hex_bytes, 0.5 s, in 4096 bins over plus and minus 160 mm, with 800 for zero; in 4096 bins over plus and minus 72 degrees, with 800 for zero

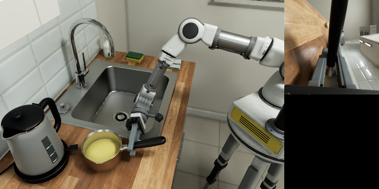R -35 622 460, -16 4 -99, -26 -97 0, 19. Camera 682, 0 63 77, 100 0 0

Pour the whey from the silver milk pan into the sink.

88DA297E180680B7F5FFD
